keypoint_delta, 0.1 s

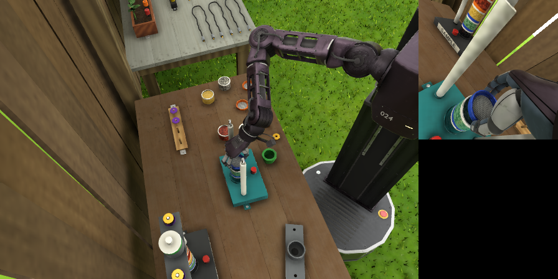R 0 944 521, 0 100 0, -88 0 -47, 51, tips 13 7 104, 20 70 106, 5 71 105, -9 34 48, -18 34 43. Base. Camera 1099, -9 83 55, 99 10 0

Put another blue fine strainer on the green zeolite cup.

R500502501487499491512499506t500512499i499494500m500493499r500500500l500500500
